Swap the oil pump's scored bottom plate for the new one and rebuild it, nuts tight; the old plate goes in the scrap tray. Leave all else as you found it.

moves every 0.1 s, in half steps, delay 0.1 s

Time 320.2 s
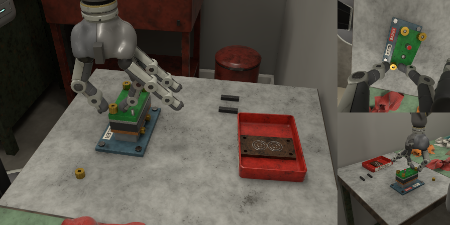C537 R474601399500600500599500512017t500479676i530625657m500519678r470624657e416454414

R502500500500484500500t500505497i500497502m500492497r500497502
R500500500500540500500t500509496i500493506m500486494r500493506
R500498500500586500500t500510495i500490508m500486494r500493506
R500498500500608500500t500511496i500492506m500485494r500492506
R500498500500614500500i500495504r500492506
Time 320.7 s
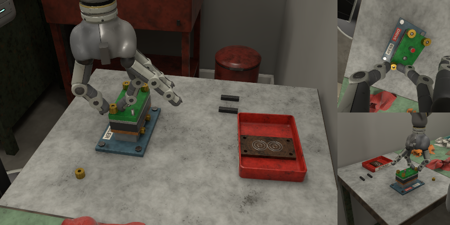C537 R473601399500600500600500508012t500481675i530615665m500516677r470619662e416454415

R500498500500614500500i500498501r500492506e507498523
R500498500500614500500r500492505
R500498500500614500500i500499500r500493504
R500498500500614500500i500495503r500496502
R500498500500614500500i500493504r500494503
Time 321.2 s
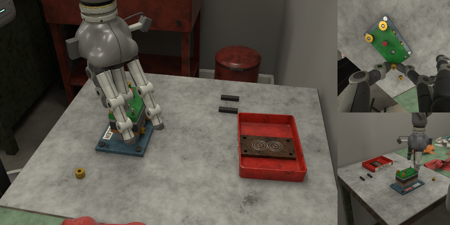C537 R473601399500600500552500414011t500481675i530608670m500516677r470606671e419453422

R500498500498614500500i500493504r500494503
R500498500498612500500r500494503
R500498500500612500500i500496502r500495502
R500498500500614500500r500495502
R498498500500614500500
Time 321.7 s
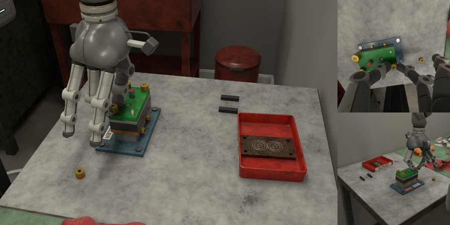C537 R473601399500600500447500415011t500481675i530600674m500516677r470598675e422454431

R498498500500612500500i500498501
R500498500500614500500
R500498500500614500500e512508534
R500498500498612500500
R500498500498612500500
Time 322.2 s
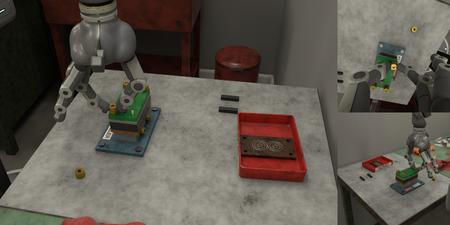C537 R473601399500600500401500511011t500481675i530598675m500516677r470595676e426456440

R500498502500610500500
R500498500500574500500
R500498500500528500500
hold
hold
